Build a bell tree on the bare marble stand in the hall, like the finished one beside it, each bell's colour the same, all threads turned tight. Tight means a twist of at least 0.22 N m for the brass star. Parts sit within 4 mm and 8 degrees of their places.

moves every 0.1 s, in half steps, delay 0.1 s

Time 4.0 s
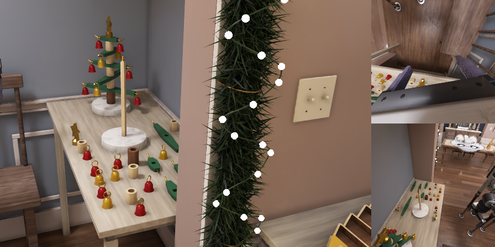C524 R336643613499600500426500567110e256602574

hold
R500494500
R500482500e500482500
R500464500e500464500
R500452500e500454500
R500448500e502452499
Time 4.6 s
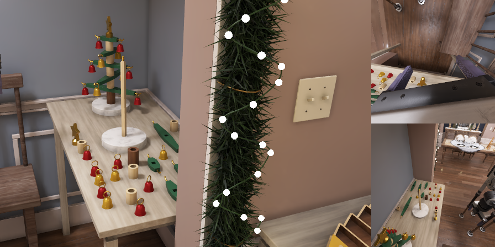C524 R336636613499600500426500567110e256596574

R500458500e500460500
R500462500e500462500
R500466500e500464500
R500476500e498470501
hold
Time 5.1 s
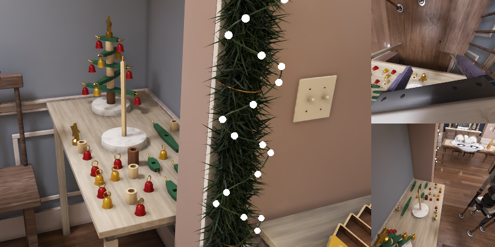C524 R336626613499600500426500567110e256586574

hold
hold
hold
hold
R500498500 B502499500
B510495500
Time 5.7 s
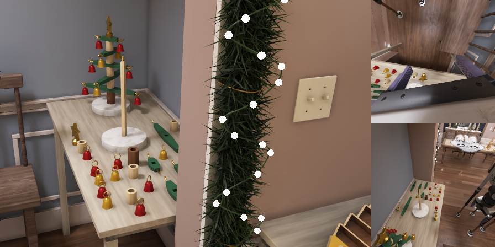C524 R336626613499600500426500567110e257585574

B522488500
B534481501
B544476501
B551473501
B554471500
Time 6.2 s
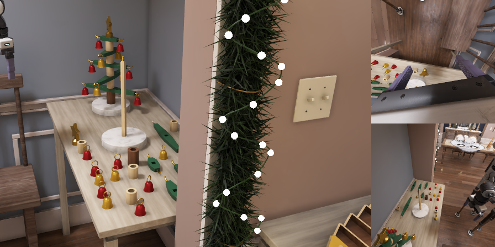C524 R355626621500600500425500567110e276585581

B555470500
B553471501
B548474501
B540478501
B531484500
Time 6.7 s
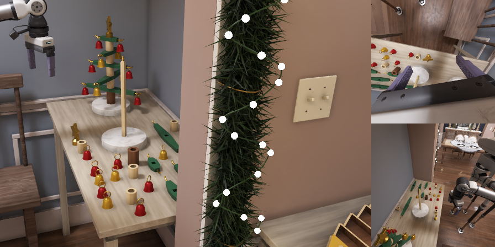C524 R382626630499600500425500567110e305585591

B519490500
hold
hold
R497498497500498500500 B500500500
R507506494500490500500
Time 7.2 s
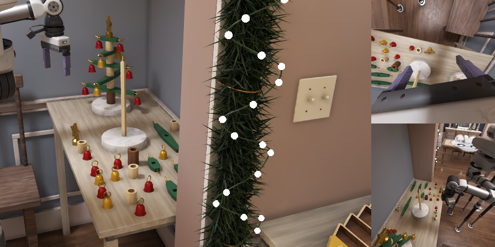C524 R388626633499600500425500566110e310585593

R521518485498480501500
R534532469491464505500
R549544454482450510500
R571560445474438512500
R587570441466428510460
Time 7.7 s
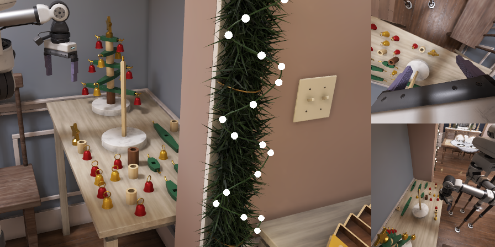C524 R400635624495599487406500534110e318585600

R596572444460422506460
R605570452458420500460
R611568458458418494500
R614566464459418487464
R616562467463416482500
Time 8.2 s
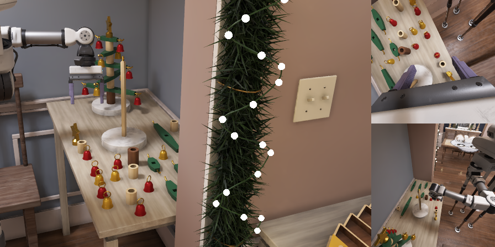C524 R425652612514589457405500469076e330600610

R616560467468416478500
R611558465477420478500e488568487
R602558465484424480500e490548488
R583556469492432486500
R565554474498440492500
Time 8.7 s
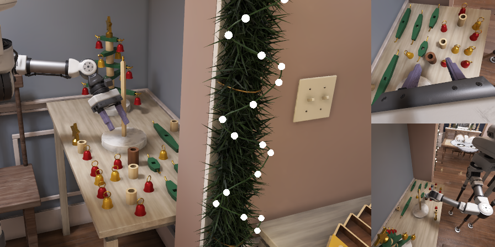C524 R453669603558573464449499414061e331615609

R547546482501452496500
R526538490501464498500
R510524497501478498500
R504510499
hold
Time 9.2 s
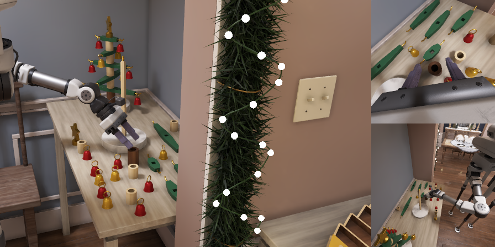C524 R462679599568572485479500402061e334614611

hold
R500502500
R502510499
R506522498
R508540498
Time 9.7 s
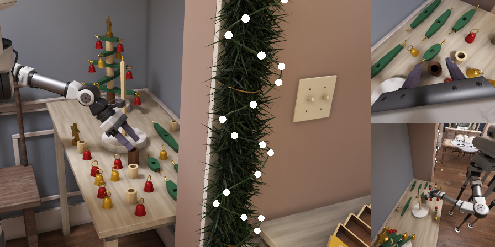C524 R462682599568572486479500402061e335616611

R506552498
R502548501
R501534502
R500524500
R500518500
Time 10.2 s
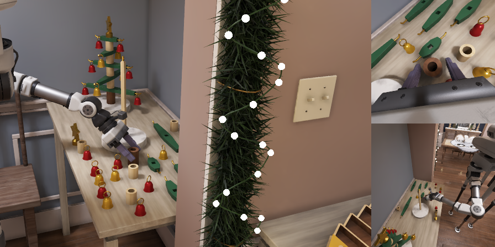C524 R463692599568572486479500402061e337622610

R500510500
hold
hold
R500500500500500500460
R500500500500500500460
R500500500500500500460
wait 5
R500500500500500500460
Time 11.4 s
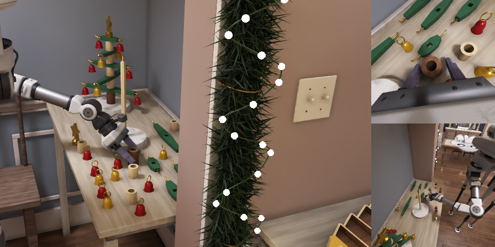C524 R463693599568572486479500402049e337623610

R500500500500500500460
R500500500500500500490
R500500500500500500490
R500500500500500500490
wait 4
R500484500
R498462501
R497428505
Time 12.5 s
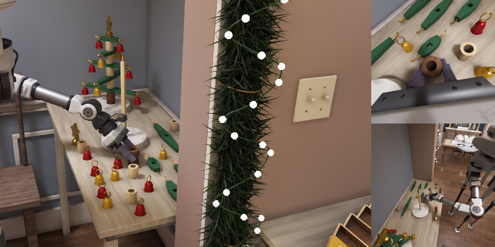C524 R463690599568572486479500402038e336621610

R499398511
R496380520
R493374527
R491372532
R488372537
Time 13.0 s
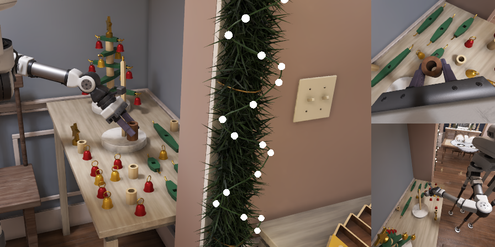C524 R462659605568572486480500402038e332602611

R484374538
R482376539
R483376541
R484378544
R489382555
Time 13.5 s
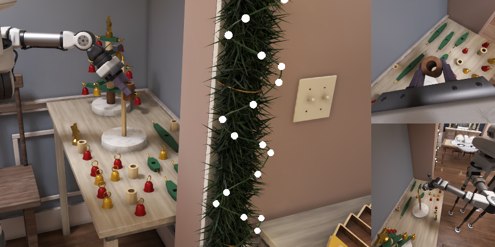C524 R458629614568572486480500402038e328590608

R497388566
R500400571
R500414571
R496442557
R491470540
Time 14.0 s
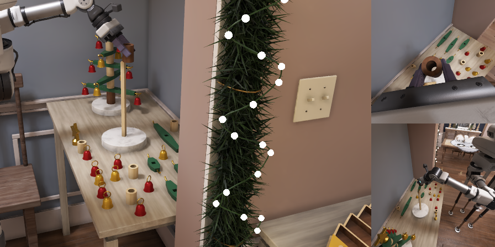C524 R457602632568572486480500402038e334583610

R494490521
hold
hold
R489504512
R480506525
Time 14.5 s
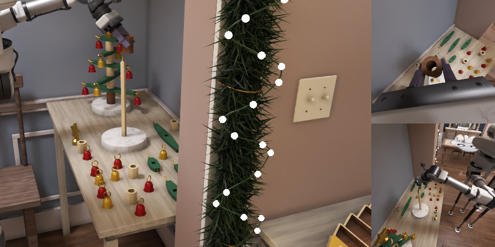C524 R455600636568572486480500402038e335584610

R476514530499500498500
R477522528
R484528517
R493528506
R500528500
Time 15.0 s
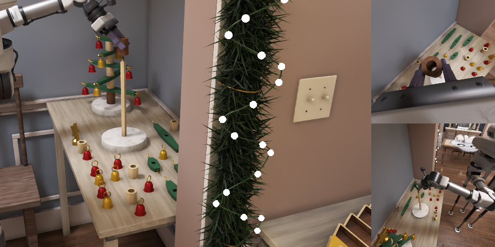C524 R450605642569571486480500402038e332589610

R500526500
R500526500
R500528500
R502536499
R501548502
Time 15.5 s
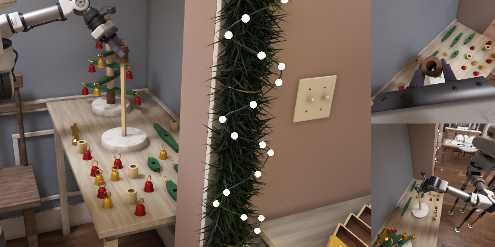C524 R450612642569571486480500402038e331593610

R501566502
R499586504
R499598504
R499600504
R501602504
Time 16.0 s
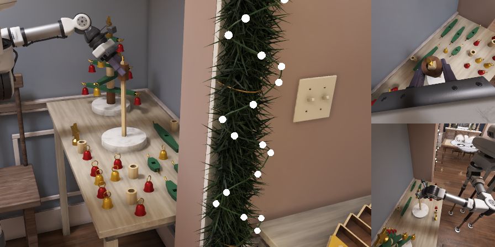C524 R450635641569571485479500402036e329604609

R502602506500500500490
R502600506500500500490
R502602506500498500490
R502604506
R502602508
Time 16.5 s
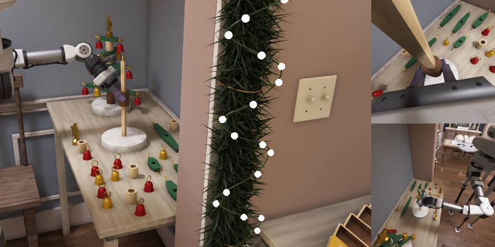C524 R450659641569571485479500402036e329618607

R502600508
R502596508
R502580508
R502556508
R502536508
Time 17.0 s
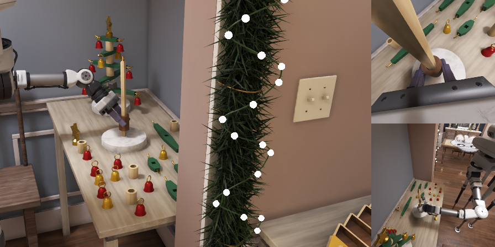C524 R450682641569571485479500402036e331629605

R503526510501498502520
hold
hold
hold
R503504503
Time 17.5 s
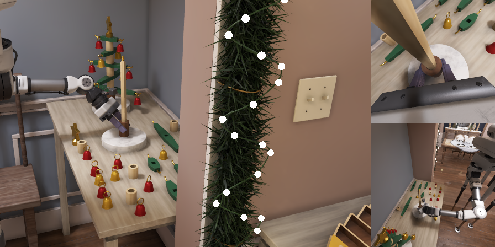C524 R450686642569571486480500402050e332631605

R500500500500500500500
hold
hold
R489486503
R475468507
